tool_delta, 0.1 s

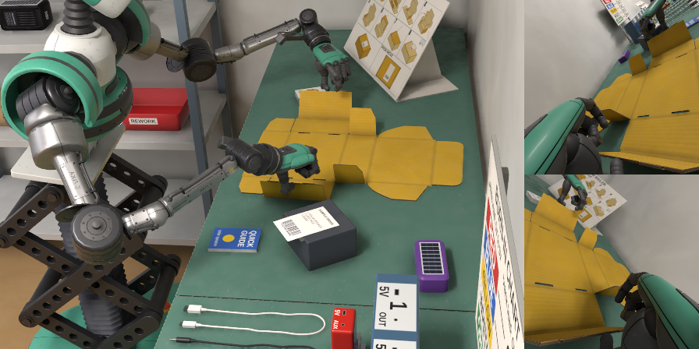R 18 915 1443, 28 93 23, 70 -36 62, 29, tips 16 17 107, 16 78 108, 7 43 74, -10 40 66, -21 39 60. L 118 910 1864, 13 93 -34, -35 36 86, 29, tips 16 -17 107, 16 -78 107, 6 -44 74, -10 -40 66, -21 -39 60. Base. Camera 982, -4 53 85, 100 8 0

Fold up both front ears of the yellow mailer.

R509515500498500500501t502500500i500500500m500500500r500500500l500500500 L509486504503501500501t502500500i500500500m500500499l500500499 B500500500
